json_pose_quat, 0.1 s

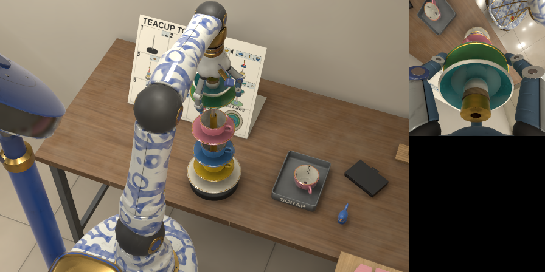R 485 -23 394, 0 -1 -100, -30 95 -1, 108, tips 0 -65 147, 53 29 147, -53 29 147. Camera -632 -431 1686, 59 23 -78, 34 -94 -2
{"arm": {"position": [0.485, -0.023, 0.394], "rotation": [0.001, -0.153, 0.988, -0.003], "gripper": 0.108, "thumb": [0.000, -0.065, 0.147], "index": [0.053, 0.029, 0.147], "middle": [-0.053, 0.029, 0.147]}}

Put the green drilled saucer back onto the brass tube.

{"arm": {"position": [0.485, -0.022, 0.377], "rotation": [0.002, -0.153, 0.988, -0.003], "gripper": 0.093, "thumb": [0.000, -0.057, 0.148], "index": [0.039, 0.022, 0.147], "middle": [-0.040, 0.022, 0.147]}}
